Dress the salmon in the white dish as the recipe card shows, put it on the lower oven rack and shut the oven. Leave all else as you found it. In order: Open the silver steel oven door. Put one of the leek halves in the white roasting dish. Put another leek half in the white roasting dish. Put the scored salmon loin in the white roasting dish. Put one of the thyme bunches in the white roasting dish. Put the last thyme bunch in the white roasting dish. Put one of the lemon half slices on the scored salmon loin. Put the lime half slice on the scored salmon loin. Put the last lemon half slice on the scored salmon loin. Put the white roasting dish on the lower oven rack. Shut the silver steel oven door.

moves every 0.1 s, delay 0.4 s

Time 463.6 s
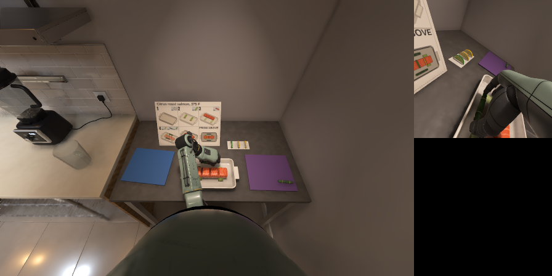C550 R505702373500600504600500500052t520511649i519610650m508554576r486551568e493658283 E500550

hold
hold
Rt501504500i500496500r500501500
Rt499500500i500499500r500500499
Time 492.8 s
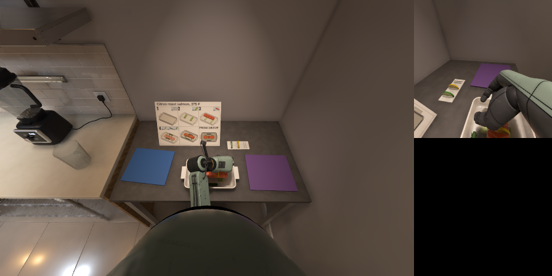C550 R526688370504582558599503490016t519532649i520580650m508552590r486548580e501666252 E500550

R522502543501497499500
R519507538501497499500
R516513530501498499500
R509517517501499499500
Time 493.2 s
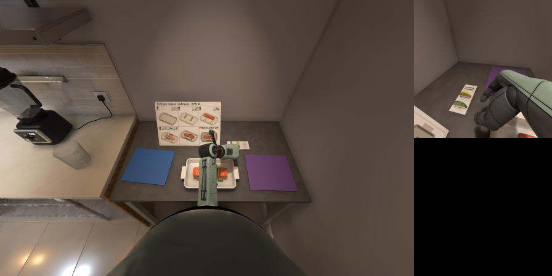C550 R536688390501582558600502496016t519532649i520580650m508552590r486548580e502663268 E500550

R503518504
R500512499
hold
hold
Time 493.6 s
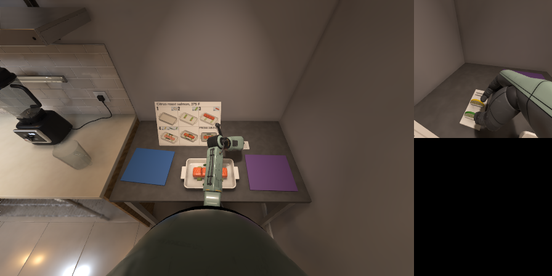C550 R543692405500581558600501499016t519532649i520580650m508552590r486548580e505659282 E500550

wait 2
R500506505t500504500i500497500
R500513510500499500500i500498500
R499517513t501507499i501494499m500500497r500501497
R500519513t500501500i500498500m500501500r500500501
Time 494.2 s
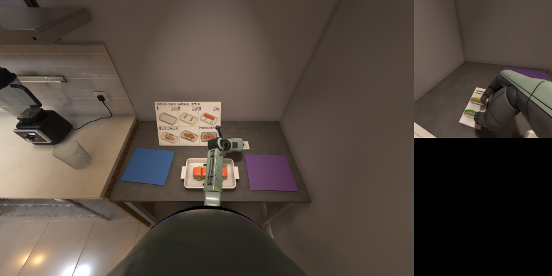C550 R544696405500581559600500499016t519532649i520580650m508552590r486548580e505658283 E500550

R500515511t500502500i500498500m501500500r500500501
R500511507t500498501i500501501m500500502
R499505504t500499500
hold
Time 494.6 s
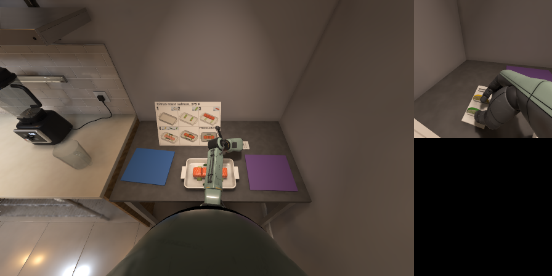C550 R544701409500581559600500500010t519536648i521578650m508552589r486548579e506657286 E500550

hold
hold
Rt500501500i500497499
Rt500504500i500494500
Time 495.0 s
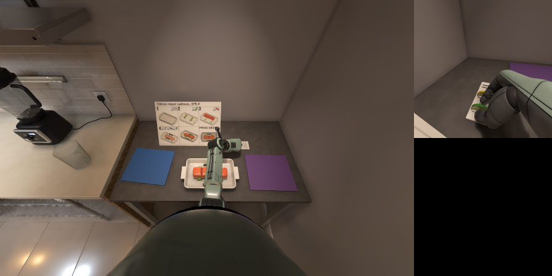C550 R543706413500581559600500500010t519536649i521577650m508552589r486548580e506655290 E500550

hold
Rt500504500i500495500
Rt500504500i501494500
Ri501494500
Rt500504500i501494500
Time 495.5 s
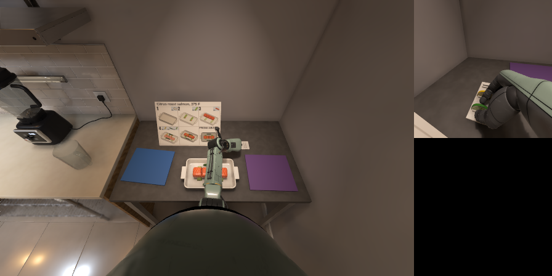C550 R543706413500581559600500500006t520538648i521573650m508552590r486548580e506655290 E500550

Rt500504500i501494499
Rt500504500i500497500
Rt500502499i500496499m500500499r500500499
Rt500506498i501492497m500500496r500500497
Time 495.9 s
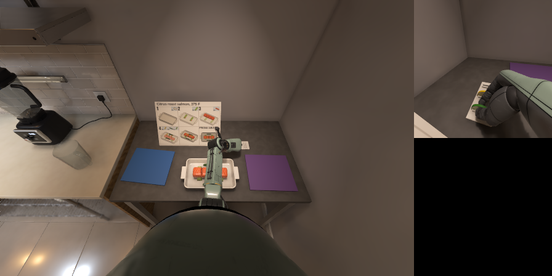C550 R543706413500581559600500500000t520542648i522567651m508552590r486548580e506655290 E500550

Ri502491496r500500496
Rt501509497i502491497m500500496
R500500500i501492498m500500496r500500497
Rt501508498m500500496r500500497
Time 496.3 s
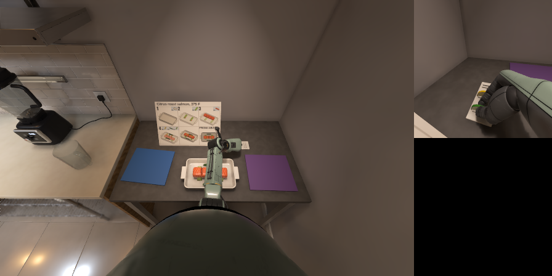C550 R543706413500581559600500500000t520543649i522565651m508552589r486548579e506655290 E500550

Ri501491497m500500496r500500497
Rm500500496r500501497
R500498500m500500496r500501497
R500489500
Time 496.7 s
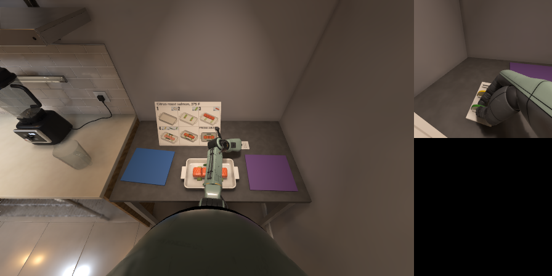C550 R543706413500581559600500500000t520544648i522564651m508553584r487549575e506655290 E500550

R500476500m500501497r500501497
R499464498
R496458493
R487467480500501500500r500501498
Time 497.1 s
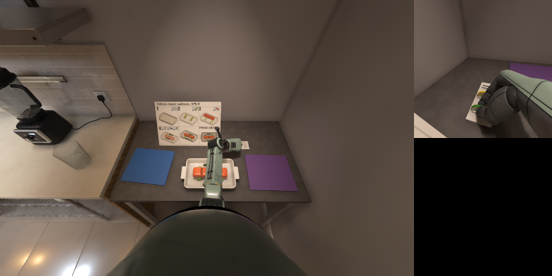C550 R543706412500581559600500500000t520544649i522564650m508553579r486549571e506655290 E500550

R478481467500503500500
R473493459500503500500
R471499456500503500500
R471501456499503500500
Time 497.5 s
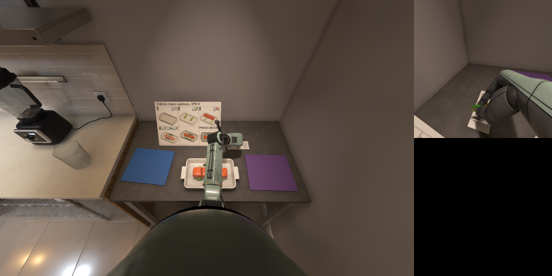C550 R542690410500581559600500500000t520544649i522564650m508554576r486550569e505656288 E500550

R472502457499503500500
R472502457
R471502456500502500500
R471502455500503500500
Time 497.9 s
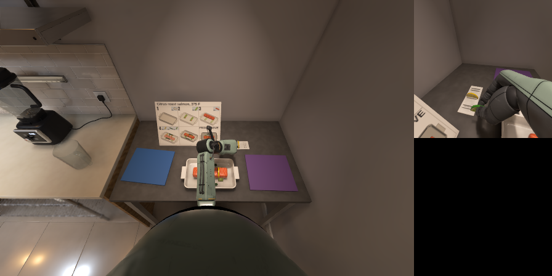C550 R530687392503581559600500495000t520544649i522564650m508554576r486551567e501662274 E500550

R472502456499503501500
R473501459499503501500
R475503462499503500500
R483509474
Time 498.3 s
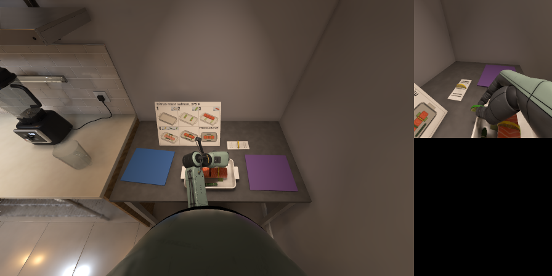C550 R518687372505581559600500491000t520544649i522564650m508554576r486551567e499665258 E500550

R491513487
R497510496
hold
R500500500
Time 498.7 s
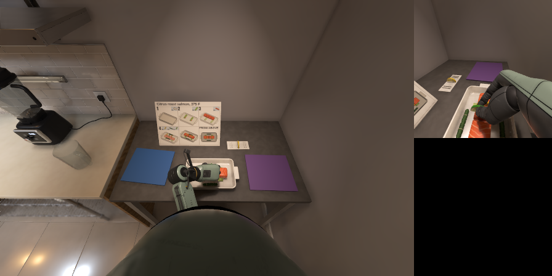C550 R507688355508581558599500487000t520544649i522564650m508554576r486551567e501666245 E500550

hold
hold
hold
hold
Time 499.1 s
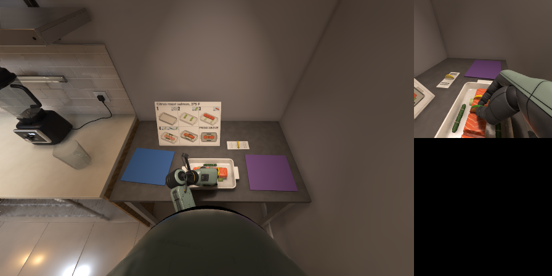C550 R506691353508581558599500487000t520544649i522564650m508554576r486551567e502666243 E500550

R502501503500500502500
R503502506500499504500
R502504507499499504500
R502505505499499503500
R501506503
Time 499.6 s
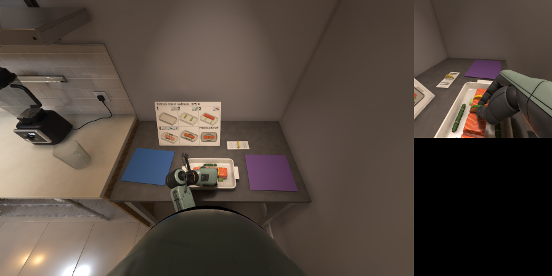C550 R506691353508581558599500487000t520544649i522564650m508554576r486551567e502666243 E500550

R500507500
R500507499
R500507500
R500504500
